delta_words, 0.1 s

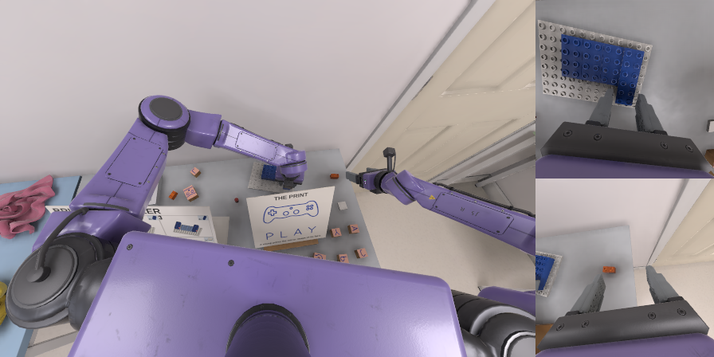R 342 623 323, -12 79 61, 98 0 19, 72. L 78 679 311, 2 99 13, 99 0 -16, 40. Base. Head 8 64. Camera 728, 0 90 44, 100 0 0

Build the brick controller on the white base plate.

R right 0 L right 3 away 14 close 40 B500500500
